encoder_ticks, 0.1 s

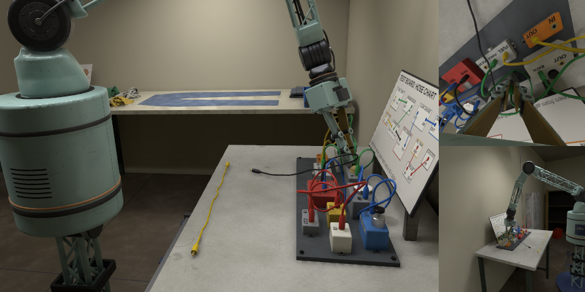R joints 64 59 102 -71 24 135, 282 -800 83, -27 -32 -91, 75 -66 1, 12. Torso joints 348. Base. Camera -886 -612 501, 93 18 -31, 17 -98 -5
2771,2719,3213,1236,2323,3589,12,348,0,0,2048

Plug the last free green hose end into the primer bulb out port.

2774,2725,3210,1239,2316,3583,0,347,0,0,2048
